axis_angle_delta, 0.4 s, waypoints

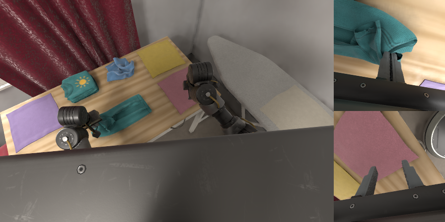R 479 -155 988, 21 0 -98, -98 1 -21, 50. L 374 327 922, 18 7 -98, -47 88 -2, 2. Base. Camera 109 -6 1617, 40 -4 -91, -9 -100 0

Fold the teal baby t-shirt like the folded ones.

right position: 0.0 0.0 0.0
left position: 0.2 -0.3 0.7; rotation: 0.25 -0.97 0.08 0.2; gripper: 0.0
base: 0.0 0.0 0.0
